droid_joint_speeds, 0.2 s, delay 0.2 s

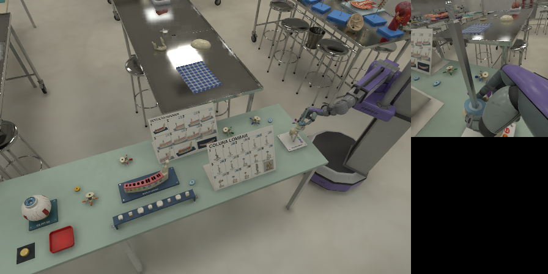R joints -76 89 62 -50 -61 128, 335 628 208, 25 65 -71, 93 -37 -1, 13, tips 17 22 122, 15 66 123, 7 34 77, -8 29 69, -17 31 62. Torso joints 606. Base. Camera 198 1932 1390, 36 -54 -76, -81 -58 3

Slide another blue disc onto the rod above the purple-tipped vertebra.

[0.00, 0.00, 0.001, 0.00, 0.00, 0.00, 0.85, 0.000, -0.015, 0.000, 0.000, 0.014, 0.000, 0.000, 0.000, 0.000, 0.000, -0.006, 0.006, 0.000, 0.000, 0.000, 0.000, 0.000, 0.000, 0.00]
